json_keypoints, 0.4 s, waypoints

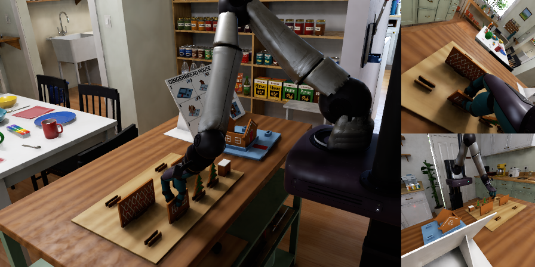R 437 203 63, 0 0 -100, 100 0 0, 3, tips 15 39 124, 23 56 126, 6 56 125, -9 38 59, -21 40 54. Base. Camera -75 803 629, 52 -75 -41, -83 -55 -4
{"arm": {"points": [437.5, 203.2, 183.0, 426.1, 203.2, 63.0, 448.6, 203.3, 62.9], "thumb": [15.1, 38.5, 124.4], "index": [23.3, 56.0, 125.5], "middle": [5.7, 56.1, 125.1], "ring": [-9.4, 37.9, 59.4], "little": [-20.6, 40.1, 54.2]}, "base": [0.0, 0.0, 0.000]}

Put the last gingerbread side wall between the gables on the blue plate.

{"arm": {"points": [438.3, 200.7, 207.8, 427.9, 200.3, 87.8, 447.9, 201.0, 87.7], "thumb": [16.3, 50.4, 120.6], "index": [22.2, 50.0, 123.5], "middle": [5.4, 50.3, 122.4], "ring": [-9.5, 37.8, 58.5], "little": [-20.2, 39.7, 55.1]}, "base": [0.0, 0.2, 0.000]}
